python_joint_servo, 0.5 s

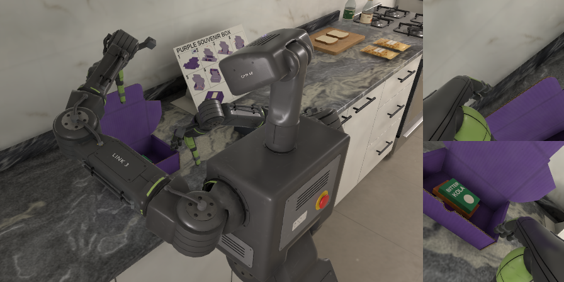R joints 57 35 -59 127 35 -104 70, 442 -111 996, 0 0 -100, 100 -3 0, 96, tips 15 -12 123, 21 106 124, 4 106 125, -12 107 122, -28 104 102. L joints 105 12 -80 70 63 -83 56, 625 14 1207, 11 0 -99, -99 4 -11, 96, tips 15 12 123, 21 -106 124, 4 -106 125, -13 -107 122, -28 -104 102. Torso joints 463. Base. Camera -331 567 1759, 57 -59 -57, -72 -70 0
right.servo_j([0.993, 0.608, -1.034, 2.210, 0.612, -1.820, 1.218])
right.gripper.move(0.096)
right.move_thumb(0.015, -0.012, 0.123)
right.move_index(0.021, 0.106, 0.124)
right.move_middle(0.004, 0.106, 0.125)
right.move_ring(-0.012, 0.107, 0.122)
right.move_little(-0.028, 0.104, 0.102)
left.servo_j([1.827, 0.215, -1.401, 1.229, 1.104, -1.442, 0.969])
left.gripper.move(0.096)
left.move_thumb(0.015, 0.012, 0.123)
left.move_index(0.021, -0.106, 0.124)
left.move_middle(0.004, -0.106, 0.125)
left.move_ring(-0.013, -0.107, 0.122)
left.move_little(-0.028, -0.104, 0.102)
torso.move(0.463)
base.move(0.000, 0.000, 0.000)

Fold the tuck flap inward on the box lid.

right.servo_j([0.989, 0.608, -1.036, 2.202, 0.611, -1.813, 1.216])
right.move_little(-0.028, 0.105, 0.102)
left.servo_j([1.735, 0.254, -1.492, 1.325, 0.958, -1.305, 1.090])
left.move_little(-0.028, -0.105, 0.102)
